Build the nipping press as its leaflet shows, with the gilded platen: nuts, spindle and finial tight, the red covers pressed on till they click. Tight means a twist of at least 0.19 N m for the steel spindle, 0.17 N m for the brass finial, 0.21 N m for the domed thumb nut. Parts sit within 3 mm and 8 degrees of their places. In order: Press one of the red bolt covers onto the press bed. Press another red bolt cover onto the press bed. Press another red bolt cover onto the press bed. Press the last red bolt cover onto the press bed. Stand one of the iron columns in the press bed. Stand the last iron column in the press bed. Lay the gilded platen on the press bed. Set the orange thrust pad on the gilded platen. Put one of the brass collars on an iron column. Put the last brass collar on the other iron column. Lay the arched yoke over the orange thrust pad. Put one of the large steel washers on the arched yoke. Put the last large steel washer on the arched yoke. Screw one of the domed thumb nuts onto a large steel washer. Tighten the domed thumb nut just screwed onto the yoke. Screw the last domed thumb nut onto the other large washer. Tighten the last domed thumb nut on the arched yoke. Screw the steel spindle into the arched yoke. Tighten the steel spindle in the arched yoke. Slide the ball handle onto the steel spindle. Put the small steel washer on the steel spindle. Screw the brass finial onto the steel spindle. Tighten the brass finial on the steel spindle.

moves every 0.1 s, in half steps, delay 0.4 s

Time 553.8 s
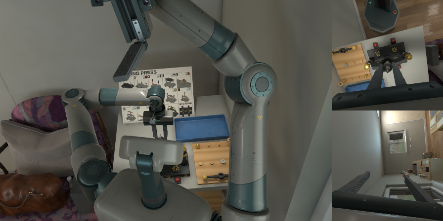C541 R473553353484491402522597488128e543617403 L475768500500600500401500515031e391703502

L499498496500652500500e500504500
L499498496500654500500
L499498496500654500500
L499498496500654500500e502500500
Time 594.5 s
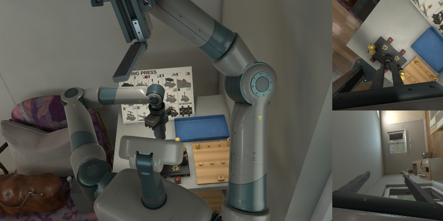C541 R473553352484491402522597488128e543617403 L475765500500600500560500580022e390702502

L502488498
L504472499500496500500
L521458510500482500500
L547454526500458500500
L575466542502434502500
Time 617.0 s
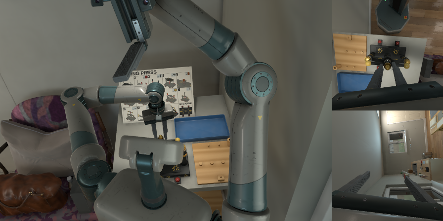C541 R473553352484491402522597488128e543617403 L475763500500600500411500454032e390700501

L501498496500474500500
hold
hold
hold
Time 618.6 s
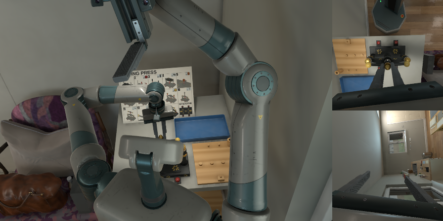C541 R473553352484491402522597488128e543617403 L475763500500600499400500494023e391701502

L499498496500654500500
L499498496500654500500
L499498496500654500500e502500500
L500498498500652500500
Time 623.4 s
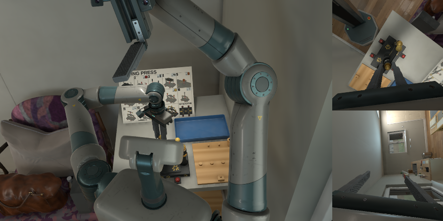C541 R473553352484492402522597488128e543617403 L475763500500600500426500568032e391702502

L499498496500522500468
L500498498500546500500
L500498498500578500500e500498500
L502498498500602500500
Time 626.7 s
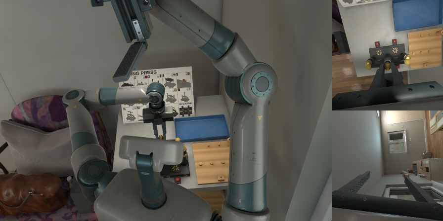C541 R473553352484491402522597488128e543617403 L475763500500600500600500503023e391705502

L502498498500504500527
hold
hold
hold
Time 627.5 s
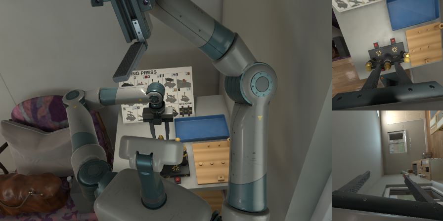C541 R473553352484491402522597488128e543617403 L475763500500600499600500494050e391705502

L502406498e506448501
L502394498e513446501
L501394496e515450501
L501420496e508464500
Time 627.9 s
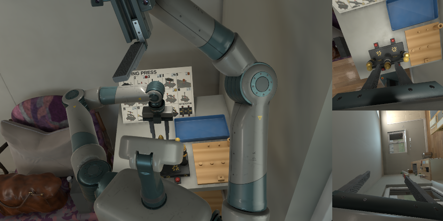C541 R473553352484491402522597488128e543617403 L475759500500600500600500494050e391703502

L501450496
hold
hold
hold
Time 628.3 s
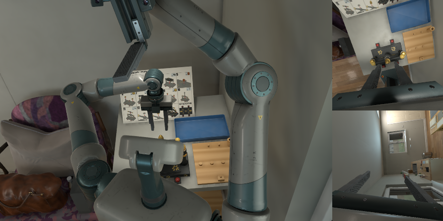C541 R473553352484491402522597488128e543617403 L475745501500600500600500494050e392696502

hold
hold
hold
hold
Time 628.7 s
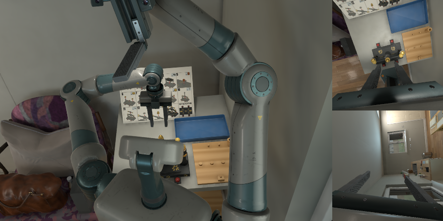C541 R473553352484491402522597488128e543617403 L475741500500600499600500494050e393693502

hold
hold
hold
hold
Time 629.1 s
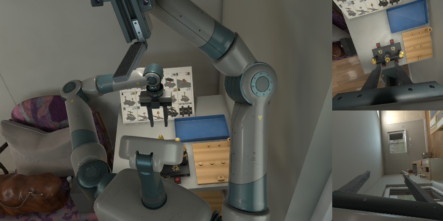C541 R473553352484491402522597488128e543617403 L475741500500600499600500494050e393693502

hold
hold
hold
hold
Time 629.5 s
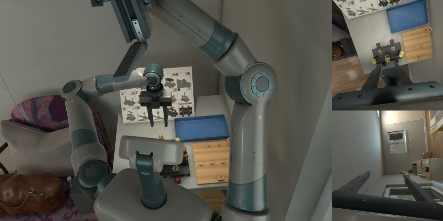C541 R473553352484491402522597488128e543617403 L475741500500600500600500494050e393693502

done
